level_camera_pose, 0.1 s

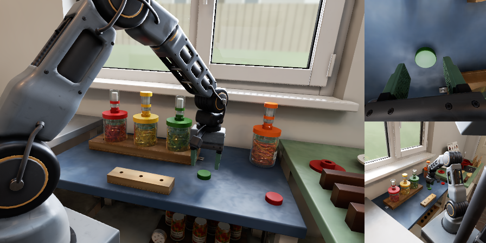R 85 288 604, 0 100 0, -97 0 23, 58. Base. Camera 338, 1 27 96, 100 -5 0
R521572401500600500403500523058 B500500500

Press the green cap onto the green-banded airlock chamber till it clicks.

R521576401500600500403500524052
